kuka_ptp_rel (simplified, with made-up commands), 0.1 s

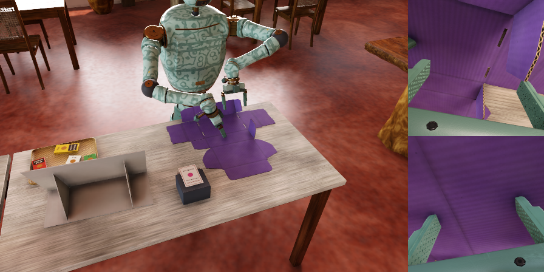R joints 68 23 -77 84 97 -80 -11, 514 -29 18, 1 39 -92, -100 3 0, 95. L joints 105 28 -118 125 79 -82 127, 436 92 90, 38 -4 -92, 7 100 -1, 110. Torso joints 287. Base. Camera 1662 -607 1020, -71 30 -63, 38 92 1

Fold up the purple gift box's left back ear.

R: GRIP(94.9)
L: PTP_REL {A1 -2.84, A2 -0.54, A3 -0.79, A4 -2.20, A5 -3.15, A6 1.01, A7 -0.26}
L: GRIP(110.0)
